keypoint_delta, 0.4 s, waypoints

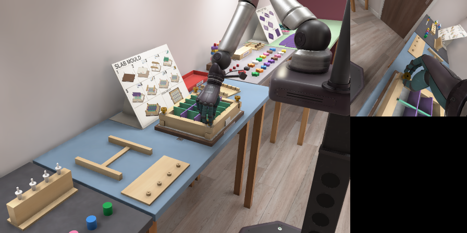R 140 576 1162, 0 100 0, -48 0 -88, 17, tips 15 30 124, 24 62 126, 5 64 125, -10 40 59, -21 40 53. Base. Camera 1524, 0 44 90, 100 -1 0

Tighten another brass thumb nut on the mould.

R500499500499501477497501521t502520493i498490497m500490496r500501498l500501498 B500500500
